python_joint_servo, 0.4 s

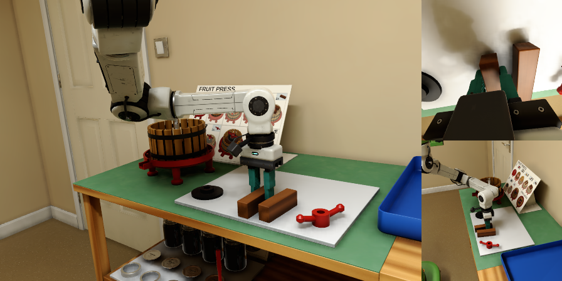R joints -57 57 106 114 -53 -90 -59, 652 -70 44, 0 0 -100, -5 -100 0, 30. Torso joints 461. Base. Camera -77 -497 391, 76 61 -24, 61 -79 -7
arm.servo_j([-0.995, 0.990, 1.857, 1.985, -0.931, -1.577, -1.023])
arm.gripper.move(0.030)
torso.move(0.461)
base.move(0.000, 0.000, 0.000)

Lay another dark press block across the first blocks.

arm.servo_j([-0.993, 0.996, 1.845, 1.997, -0.941, -1.589, -1.029])
arm.gripper.move(0.000)
